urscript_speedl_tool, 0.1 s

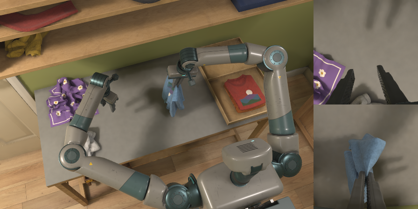R 84 1133 748, -15 98 15, -97 -13 -19, 6. L -259 1251 691, -2 100 7, 84 6 -53, 50. Base. Camera 2191, -1 87 49, 100 1 0

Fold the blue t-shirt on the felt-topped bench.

speedl(in_tool([-0.036, 0.002, 0.018, -0.05, -0.08, 0.60]), a=5) # right
rq_move(241) # right
speedl(in_tool([0.000, 0.000, 0.000, 0.00, 0.00, 0.00]), a=5) # left
rq_move(156) # left
set_base([0.000, 0.000, 0.00])
